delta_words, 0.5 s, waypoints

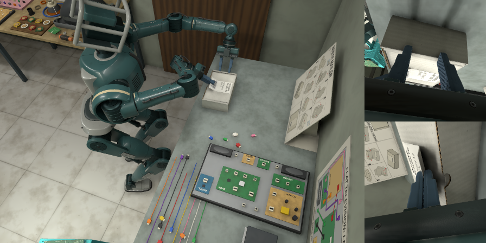R 78 1076 1003, 83 49 -24, -48 87 13, 0. L 154 1082 1100, -17 84 -52, 95 0 -31, 40. Base. Camera 1876, -6 81 58, 100 7 0

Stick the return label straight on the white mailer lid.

R right 4 up 6 near 1 tipleft 1 open 24 L right 1 down 9 tipaway 1 close 1 B500500500
